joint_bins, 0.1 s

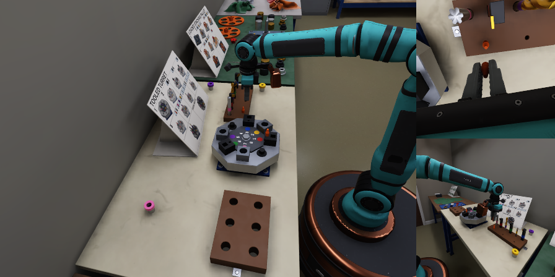R joints 23 1 103 0 76 154, 613 -233 918, 0 -1 -100, 6 -100 1, 12. Camera 557 710 1573, 19 -70 -69, -98 -19 -7

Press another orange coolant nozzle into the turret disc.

120 124 129 128 131 130 0
